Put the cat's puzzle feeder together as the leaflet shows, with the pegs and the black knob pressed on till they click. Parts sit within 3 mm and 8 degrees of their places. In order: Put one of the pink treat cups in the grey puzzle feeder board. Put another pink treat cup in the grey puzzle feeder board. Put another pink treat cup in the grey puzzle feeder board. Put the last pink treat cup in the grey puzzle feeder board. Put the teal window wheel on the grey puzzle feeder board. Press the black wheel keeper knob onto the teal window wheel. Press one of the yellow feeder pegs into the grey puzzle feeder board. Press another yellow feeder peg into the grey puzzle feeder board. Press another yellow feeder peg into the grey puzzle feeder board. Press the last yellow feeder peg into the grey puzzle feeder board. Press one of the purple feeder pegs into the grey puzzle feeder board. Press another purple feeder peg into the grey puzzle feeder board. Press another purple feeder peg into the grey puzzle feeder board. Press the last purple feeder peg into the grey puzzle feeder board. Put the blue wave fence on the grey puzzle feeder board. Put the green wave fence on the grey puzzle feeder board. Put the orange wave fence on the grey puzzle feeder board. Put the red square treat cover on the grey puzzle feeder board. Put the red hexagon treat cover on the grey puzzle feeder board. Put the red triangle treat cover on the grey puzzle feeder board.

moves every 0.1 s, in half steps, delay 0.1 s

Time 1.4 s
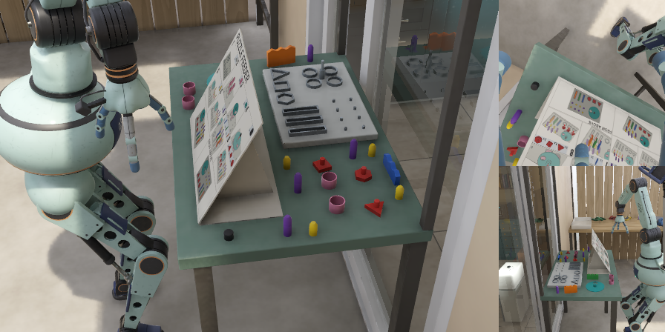C538 R437676498500600500487500599142t500418647i571541647m429541647e408568565

B518465498
B517467498
B516470498
B514473498
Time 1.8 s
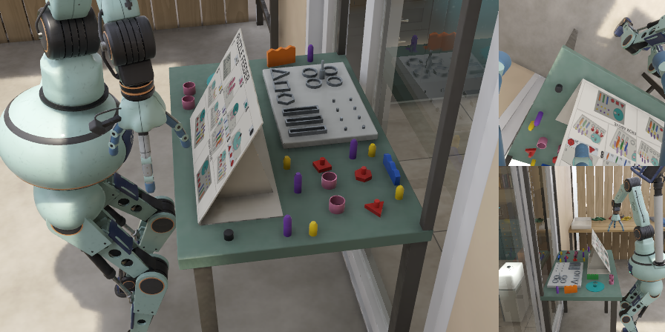C538 R446676483499600500487500599142t500418647i571541647m429541647e418568550

B513476498
B510480499
B508485499
B505490499
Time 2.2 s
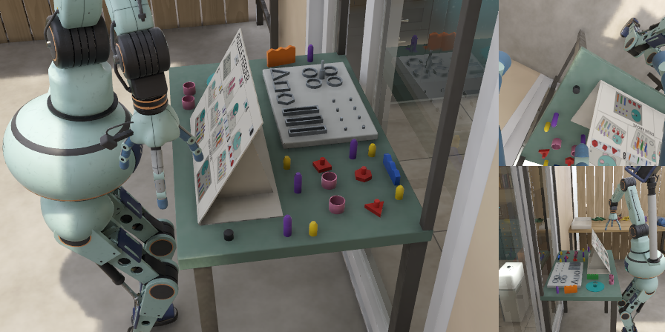C538 R453676473499600500488500599142t500418647i571541647m429541647e425568540

B503494500
hold
hold
hold
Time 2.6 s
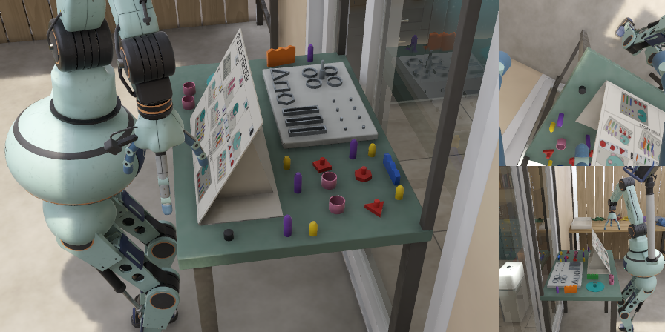C538 R455676470499600500488500599142t500418647i571541647m429541647e426568537

R519508506t500512500i490494500m510494500
R540518512
R563528517500502500500t500510499i491495499m509495499
R579534522t500506499i491495499m509495499
